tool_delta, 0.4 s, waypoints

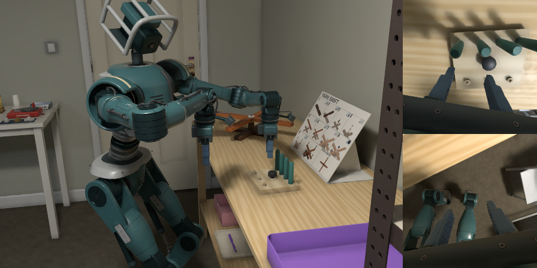R 1 487 1258, 0 100 0, -3 0 -100, 58. L 246 549 1456, 1 100 0, -8 0 -100, 52. Base. Camera 659, -1 31 95, 100 3 0

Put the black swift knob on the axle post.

R500500500 L509540538500500507500 B500500500
